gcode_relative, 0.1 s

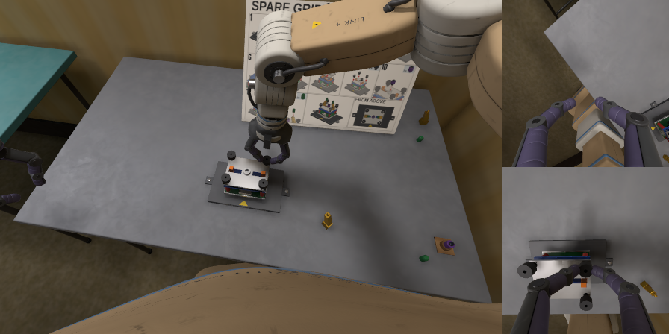R 401 -71 110, 0 0 -100, -30 -95 0, 14, tips 0 -15 145, 0 16 146. L 308 398 218, 0 0 -100, 68 -73 0, 29, tips 0 23 146, 0 -22 146. Base. Head -5 60. Camera 87 -3 622, 50 -4 -87, -8 -100 0

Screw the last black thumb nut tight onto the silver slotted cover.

T1 G91 G1 X0.0 Y0.0 Z0.0 A0.0 B0.0 C0.0 S0.3
T1 M100 (thumb) 0.0 -12.4 8.7
T1 M100 (index) 0.0 17.6 14.8
T2 G91 G1 X0.0 Y0.0 Z0.0 A0.0 B0.0 C0.0 S29.1
